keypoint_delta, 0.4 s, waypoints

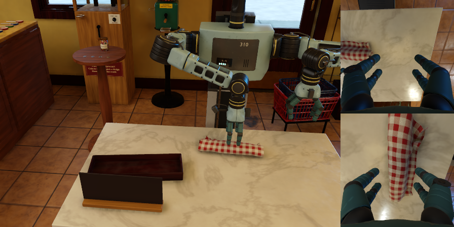R 246 676 1005, 0 100 0, 13 0 99, 73, tips 19 -45 131, 19 44 131, -19 45 131, -19 -45 131. L 498 584 1009, 0 100 0, 99 0 -13, 70, tips 19 43 131, 19 -43 131, -19 -43 131, -19 43 131. Base. Camera 1606, 0 50 87, 100 0 0

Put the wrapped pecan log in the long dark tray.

R496562501501501504498501495t500502500i500498500m500498500r500502500 L500500500505500500496500501t500500499i500500500m500500500r500500500 B500500500
